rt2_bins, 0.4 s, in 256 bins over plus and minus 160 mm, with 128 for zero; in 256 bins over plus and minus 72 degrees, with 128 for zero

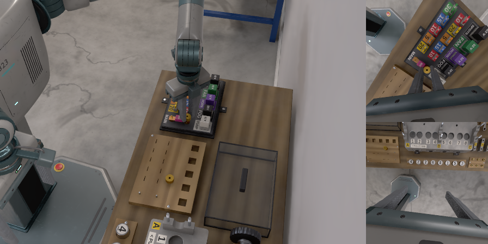R 381 -366 316, 0 0 -100, 0 -100 0, 128. L 531 190 37, 0 0 -100, 62 79 0, 22. Camera 798 -664 1085, -20 60 -77, 95 32 0

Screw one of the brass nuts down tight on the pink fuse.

0 128 128 128 128 128 128 0 128 128 128 128 127 41 255
